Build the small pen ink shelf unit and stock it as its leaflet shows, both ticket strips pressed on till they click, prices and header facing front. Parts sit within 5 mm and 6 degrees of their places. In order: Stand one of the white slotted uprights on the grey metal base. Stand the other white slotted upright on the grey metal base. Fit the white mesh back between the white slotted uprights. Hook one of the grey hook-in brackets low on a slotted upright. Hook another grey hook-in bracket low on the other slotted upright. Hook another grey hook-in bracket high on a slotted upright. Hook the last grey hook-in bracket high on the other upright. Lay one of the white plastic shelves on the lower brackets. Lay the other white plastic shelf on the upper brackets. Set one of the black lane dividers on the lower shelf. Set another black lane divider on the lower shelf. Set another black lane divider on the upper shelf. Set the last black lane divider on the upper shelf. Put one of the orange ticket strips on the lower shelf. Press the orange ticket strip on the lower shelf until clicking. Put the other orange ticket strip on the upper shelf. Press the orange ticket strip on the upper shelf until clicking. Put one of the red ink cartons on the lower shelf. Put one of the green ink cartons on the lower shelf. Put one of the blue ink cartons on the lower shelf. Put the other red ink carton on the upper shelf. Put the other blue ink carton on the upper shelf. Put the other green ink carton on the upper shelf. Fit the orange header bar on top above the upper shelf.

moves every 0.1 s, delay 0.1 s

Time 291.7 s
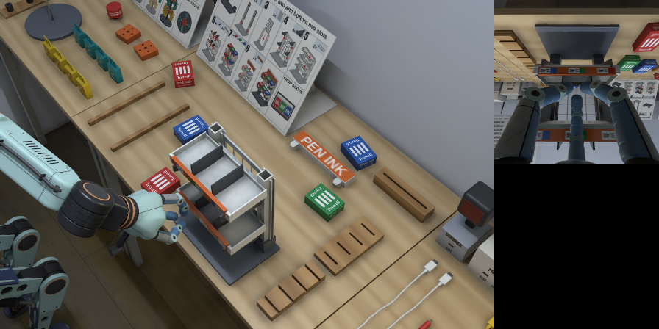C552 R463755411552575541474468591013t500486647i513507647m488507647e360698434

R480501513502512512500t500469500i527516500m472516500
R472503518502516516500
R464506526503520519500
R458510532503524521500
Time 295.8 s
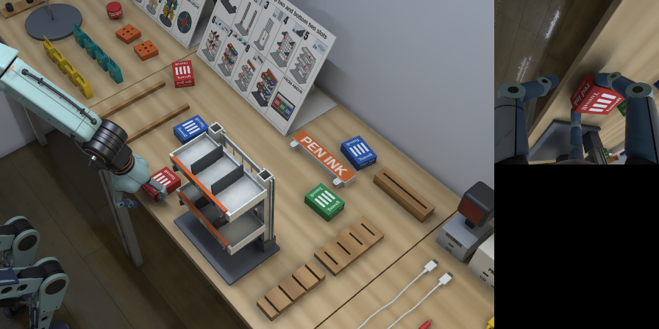C552 R436797457520596519571472565062t500462646i535519646m465519646e355687464

R502497501512500487500
R502498500510500488500
R501499500508500490500
R500499500506500494500
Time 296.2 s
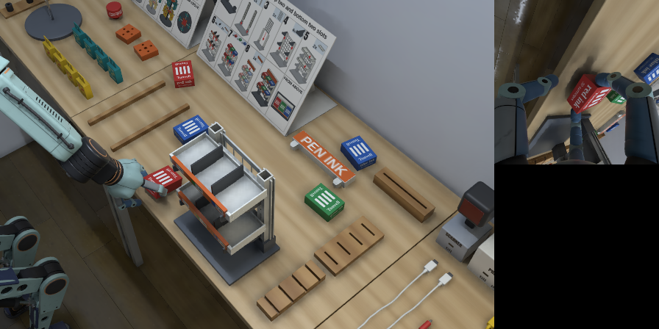C552 R437795458537586534563450559062t500462646i535519646m465519646e352685461

hold
R500500500501500499500
hold
hold
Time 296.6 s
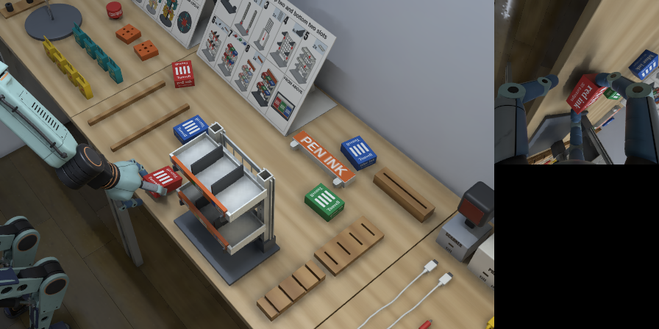C552 R437795458541583537561445557062t500462646i535519646m465519646e352685460

Rt500509498i487494497m513494497
Rt500521493i472485489m528486489
Rt500531487i460478478m541478478
Rt500525488i459481476m541481477
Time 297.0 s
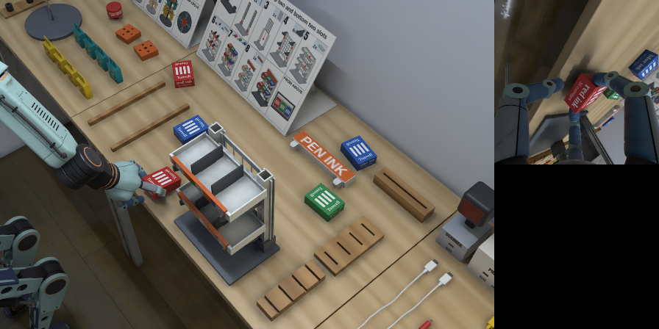C552 R437795458541583537561445557052t500471644i533515646m466515645e352685460

Rt500509497i463489482m537488483
Rt500477511i496509503m504509503
Rt500472512i496510503m504510503
Rt500472510i495511503m505511503
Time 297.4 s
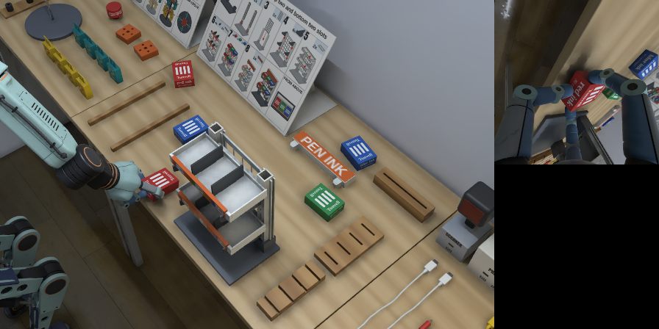C552 R437795458541583537561445557038t500486639i533507645m467507645e352685460

Rt500493502i492508501m508508501
Rt500503499i490505499m509505500
Rt500506498i489503498m511503498
Rt500504499i488501498m512501498
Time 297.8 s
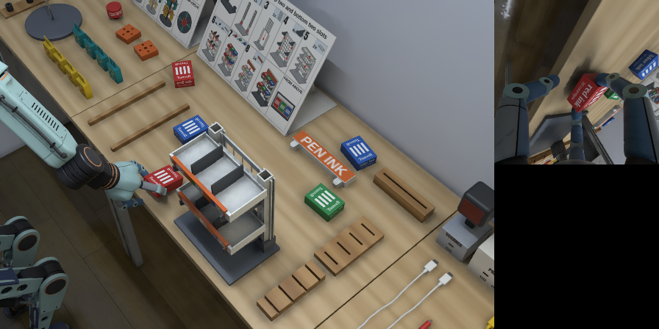C552 R437795458541583537561445557060t500465647i534520649m466520649e352685460

Ri487499497m513499497
Ri486498497m514498497
R500495500i485497496m515497496
R500488500i484496496m516496496
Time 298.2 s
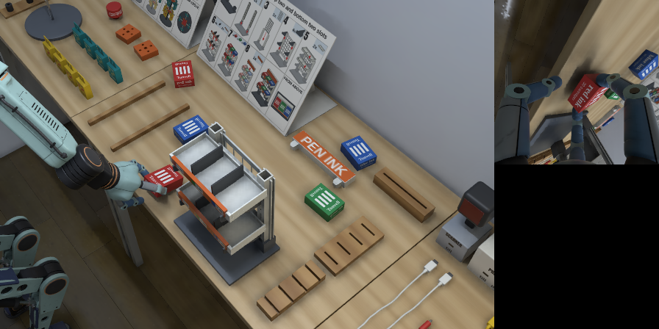C552 R437795458541583537561445557059t500467647i534521648m466521649e352685460

R500482500i483495495m517495495
R500479500i482495495
R500480500i481495494m518495494
R501485500i480495494m519495494
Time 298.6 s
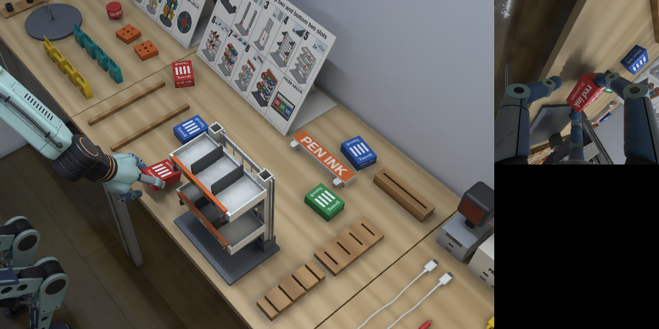C552 R437787458541583537561445557057t500467647i534519648m466518648e349682461

R501492500i480495494m520496494
Ri479495494m521496494
Ri478496493m522497494
Ri477496493m523497493
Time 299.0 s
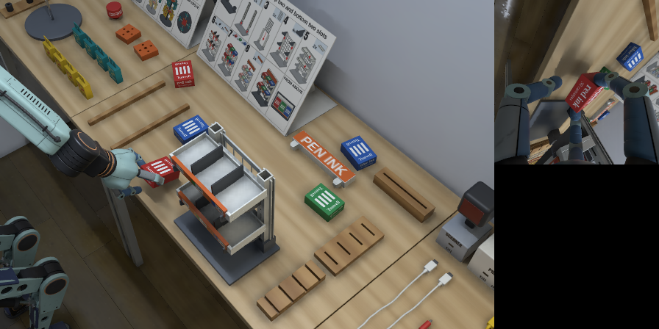C552 R438784458541583537561445557055t500467647i533517647m467517647e347681461

Ri476496493m524496493
R498496496i476496493m525496493
R495490490499501501500i475496492m526496492
R491483482499501502500i474496492m527496492
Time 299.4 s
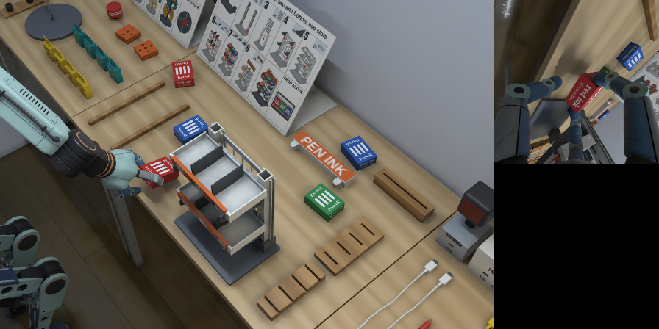C552 R437783457541584537561445557055t500467647i533517647m467517647e346681461

R488477475499501502500i473496492m528496492
R486470466500499502500i472496491m529496491
R487465461501497502500i471496491
R496462459503499502500m530496491
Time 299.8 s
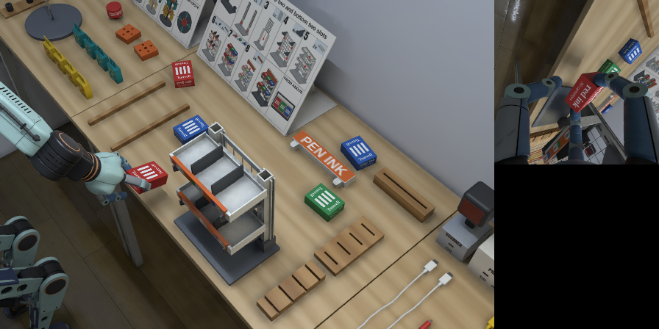C552 R431771444538585536563447557055t500468647i533517647m467517647e341678459

R506462458505502501500i470496490m531496490
R514470458504504499500i469496490m532496490
R519482461501505497500i468495489m532496489
R521492468499504496500i467495489m533496489
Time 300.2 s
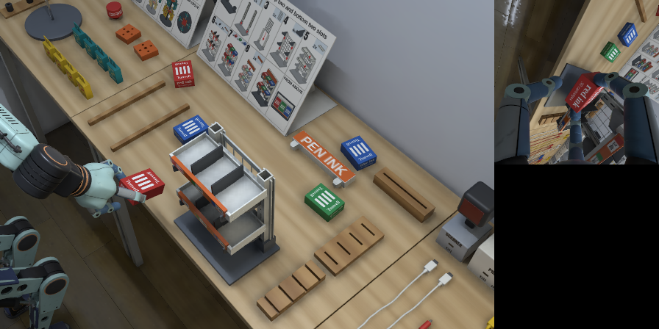C552 R435757426539583539565445553055t500467647i533517647m467517647e342679451

R521500476498503496500m534496489
R518503488i466495488m535496488
R514503498499501498500i465495488
R508502502i464495487m536495487
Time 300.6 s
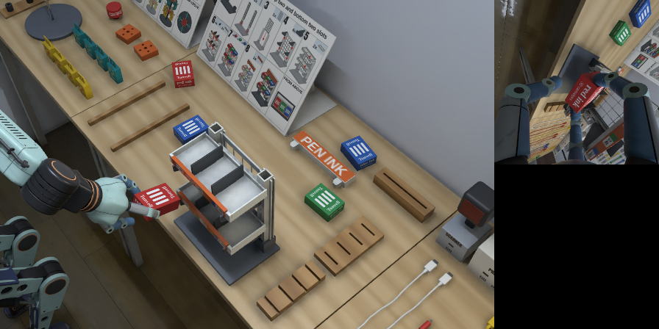C552 R442756417544582536564443551055t500467647i533517647m467517647e347684444

R503501501
Ri463495486m537495486
Ri462495486m538495486
Rm539495485
R503501504i461495485
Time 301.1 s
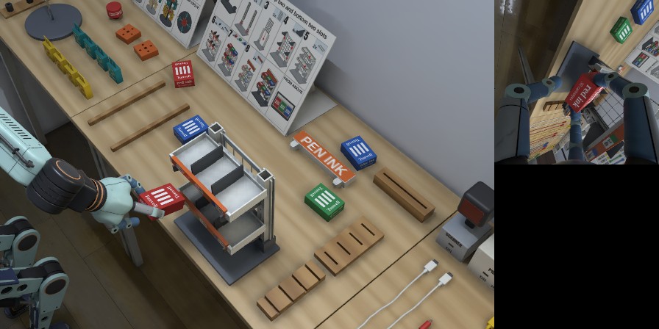C552 R445757418545582536564443551055t500467647i533517647m467517647e348684444

R508502509499501500500i460495484m540495484
R514503513i459494484
R518504515m541495483
R520506514i458494483
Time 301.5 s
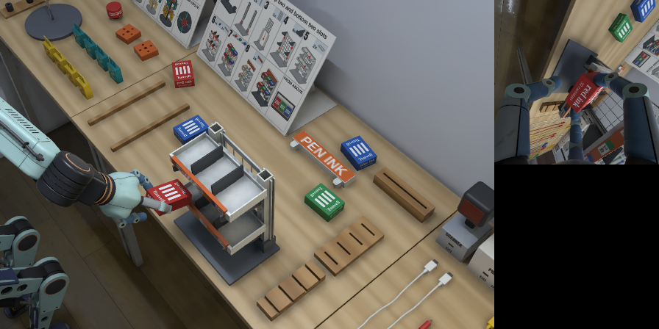C552 R449758422545582535565443551054t500467647i533517647m467517647e350685446

R521507514m542494482
R520507514i457494482m543494482
R519508514m543494481
R519507515i457494481
